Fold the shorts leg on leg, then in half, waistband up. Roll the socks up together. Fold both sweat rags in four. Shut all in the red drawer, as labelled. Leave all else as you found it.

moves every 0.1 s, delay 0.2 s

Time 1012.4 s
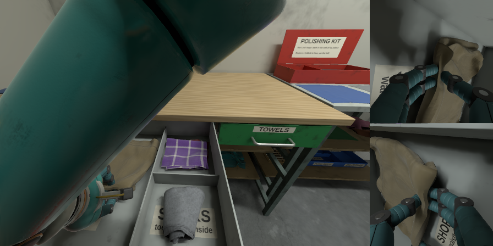C533 R454580298489582556513557419003t500479644i512499645m488500645e515483275 L414581299486582556485442580003t500522645i512502645m488501645e401541195 E500533

Le521509497
hold
hold
hold
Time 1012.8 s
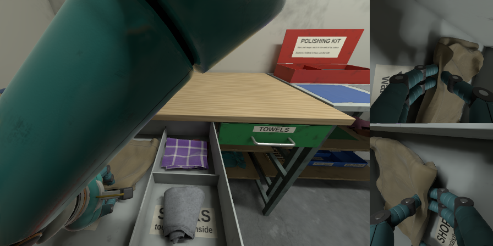C533 R453580297490582556513557419003t500479644i512499645m488500645e514483274 L413581299486582556485442580003t500522645i512502645m488501645e406544194 E500533

hold
hold
R500500499499500501500t500517493i500490494m500490494 L499500500499500499500t500483493i500509495m500509494
R499500499498500501500t500506498i500507500m500506500 L499500499498501499500t500493497i500492500m500493499e492497503
R499501498498500501500t500494500i500523501m500523501 L499501498498501500500t500505500i500474502m500477501e488495503
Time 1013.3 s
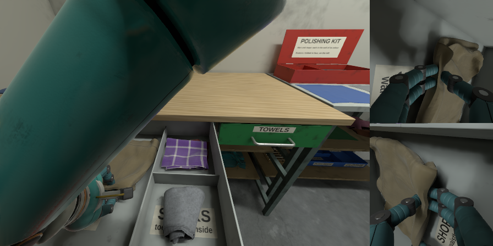C533 R454580298489582556513557419003t500479644i512499645m488500645e516483275 L414582299486582556485443580003t500522645i512502645m488501645e408544194 E500533

R500502497498500500500t500489501i500528501m500525501 L500501497498500500500t500510501i500469502m500472502e488495503
R500501495497500500500t500486502i500529500m500528501 L500501496497500500500t500513502i500472501m500472501e489495503
R500499494495500500500t500492501i500516500m500516500 L500500494496500500500t500508501i500485500m500484500e489495504
R500497493495500500500t500497500i500507500m500508500 L500498493495500500500t500503500i500495500m500493500e488494504
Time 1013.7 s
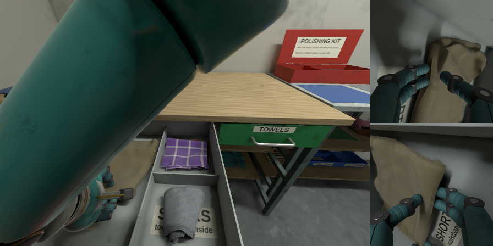C533 R454581297488583554512555417024t500475644i512516646m488516646e516483276 L414582298487583553485445582024t500525644i512483646m488484646e404543195 E500533

R500496493496500500500i500501500 L500496492495500500500e488494504
R500491495498500500500t500501500i500499500 L500490495
R502487497 L502487497
R507479502 L506480502501500500500
